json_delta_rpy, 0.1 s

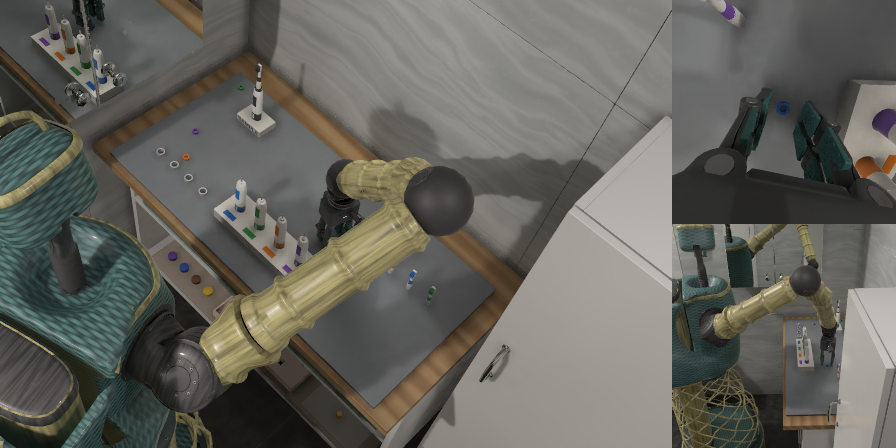R 641 -239 48, 1 0 -100, -85 52 0, 38. Base. Camera -406 -568 1688, 54 17 -82, 47 -88 13

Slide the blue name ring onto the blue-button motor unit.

{"arm": {"position": {"x": 0.3, "y": -0.2, "z": -4.8}, "grip": 0.31}}
